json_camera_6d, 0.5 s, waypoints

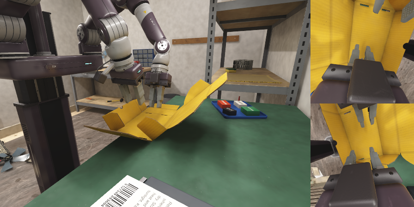R -71 -15 558, 18 79 59, 88 14 -45, 44. L 1 4 642, -11 99 -4, -92 -9 38, 20. Base. Camera 1126, -2 -96 -29
{"right": {"position": [-0.071, -0.015, 0.558], "rotation": [0.437, -0.603, 0.668, 0.882, 0.141, -0.449], "gripper": 0.044}, "left": {"position": [0.001, 0.004, 0.642], "rotation": [-0.375, -0.079, -0.924, -0.920, -0.091, 0.381], "gripper": 0.020}, "base": [0.000, 0.000, 0.000]}

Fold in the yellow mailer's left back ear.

{"right": {"position": [-0.042, 0.045, 0.621], "rotation": [0.363, -0.598, 0.715, 0.919, 0.101, -0.382], "gripper": 0.044}, "left": {"position": [0.028, -0.041, 0.676], "rotation": [-0.186, -0.140, -0.973, -0.975, -0.093, 0.200], "gripper": 0.016}, "base": [0.000, 0.000, 0.000]}
